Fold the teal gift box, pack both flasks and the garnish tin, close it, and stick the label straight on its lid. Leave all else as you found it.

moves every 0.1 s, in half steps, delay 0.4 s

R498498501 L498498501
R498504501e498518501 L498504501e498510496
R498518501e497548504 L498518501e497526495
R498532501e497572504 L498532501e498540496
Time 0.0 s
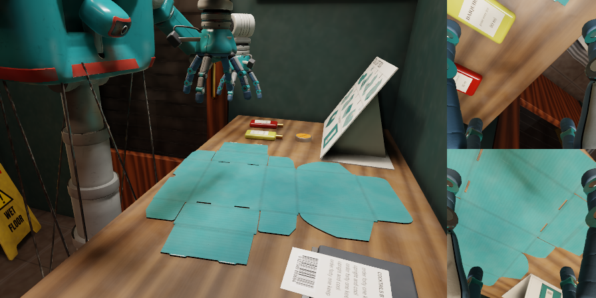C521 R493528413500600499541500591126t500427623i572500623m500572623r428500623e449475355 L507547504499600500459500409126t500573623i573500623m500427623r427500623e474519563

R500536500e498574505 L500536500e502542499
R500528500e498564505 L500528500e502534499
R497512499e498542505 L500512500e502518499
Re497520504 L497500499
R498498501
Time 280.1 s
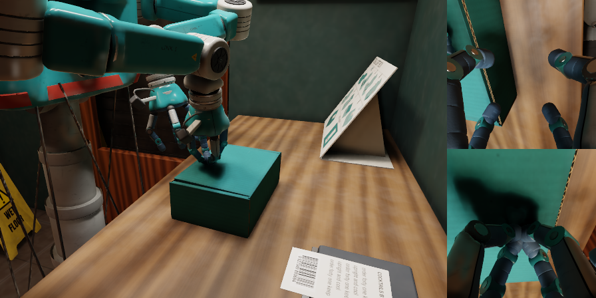C521 R490561394503597524460479589000t500493620i504500621m500507621r496500623e441497328 L473554414522597488404520483066t500540623i540500623m500461623r461500623e504485480

R501456486492492493500t500497503i505500502m500503502r494500500 L525474530512534514500t500496499i495500499m500506499r505500499
R504462466478480485500i504500500m500501500 L519478522510526510500t500500501i501500502m500498501r498500502e503474521
R512474446465468473500m500501499 L512486514507518508500t500497500i496500500m500505500r504500500
R515484431455460468500t500497499i506500499m500503499r494500499 L507492508t500500501i502500501m500498501r498500501
R517488422450456466500t500498500i504500500r496500500
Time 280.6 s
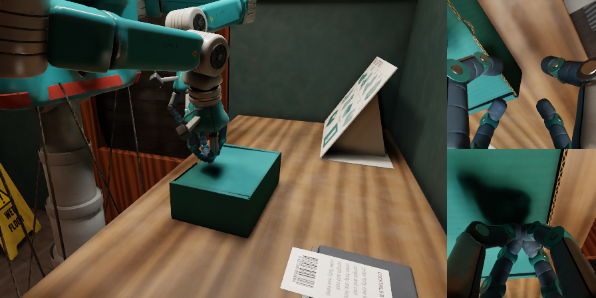C521 R490557394503597523459481589005t500490623i506500623m500509623r494500625e442495327 L480548422506600495401507514048t500532622i530500622m500470622r470500621e506478490

R515488419449456464500t500494500i507500500m500506500r493500500
R515488419448454462500t500497500i504500500m500504500r496500500
R515492419448454462500t500493500i507500500m500507500r493500500
R516498421448454462500t500497500i503500500m500503500r497500500
R518504420449454461500t500492500i508500500m500508500r492500500
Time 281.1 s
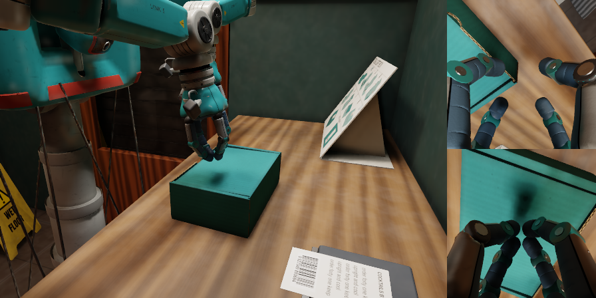C521 R494551378524597494434521573010t500488623i512500623m500511623r488500623e441484323 L484545426500600499404500528046t500531623i530500623m500471623r470500623e506474493

R517512418449454461500t500497500i504500500m500504500r496500500
R515520419448454462500t500492500i508500500m500509500r492500500
R515524419447454461500t500497500i504500500m500504500r496500500
R517526418449454460500t500492500i508500500m500509500r492500500e464530472
R518526420449454461500t500497500i504500500m500503500r496500500
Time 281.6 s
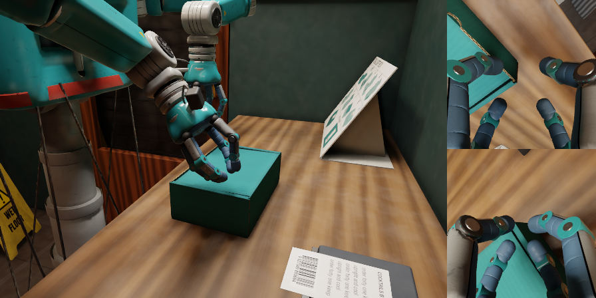C521 R499550355563572471430569519023t500481623i518500623m500518623r482500623e435479314 L484545426500600499404500528048t500531623i531500623m500469623r469500623e506474493

R518524420449454461500t500492500i509500500m500508500r491500500
R516524421449456461500t500497500i504500500m500503500r496500500
R510518447463468474500t500495500i506500500m500506500r494500500
R504508478482482487500t500497500
R502498495493492495500
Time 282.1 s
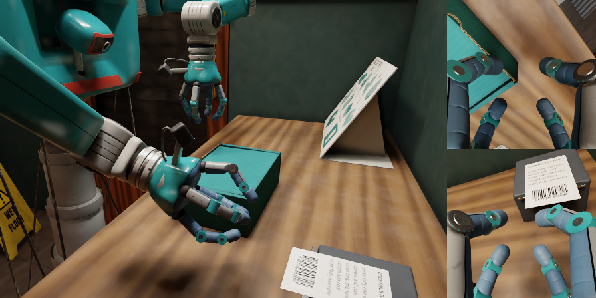C521 R505556333593531480463582456042t500472623i527500623m500527623r473500623e425486306 L484545426500600499404500528048t500531623i531500623m500469623r469500623e506474493

Ri501500500
hold
hold
hold
hold
